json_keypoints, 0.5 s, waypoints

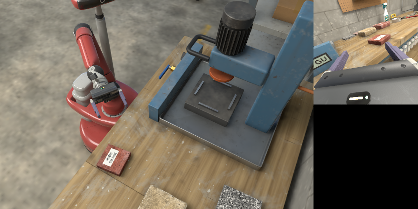R 338 -293 921, 83 -56 1, -56 -82 -5, 110. Camera 821 -764 1849, -29 51 -81, 87 50 1
{"arm": {"points": [238.8, -225.2, 920.5, 374.5, -239.4, 924.4, 301.2, -346.6, 918.5]}}

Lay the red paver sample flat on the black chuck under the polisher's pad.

{"arm": {"points": [357.5, -266.8, 963.1, 467.0, -346.0, 943.9, 349.1, -399.1, 930.6]}}
